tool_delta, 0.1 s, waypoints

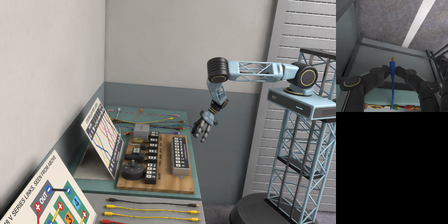R 256 840 2071, -56 81 -16, 26 -1 -97, 7, tips 0 -15 175, 30 96 176, 0 15 178, -30 101 174. Base. Camera 1612, 3 32 95, 100 -8 0

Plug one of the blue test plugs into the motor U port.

R488504464502510505493t500511495i500499500m500481492r500497501 B500500500
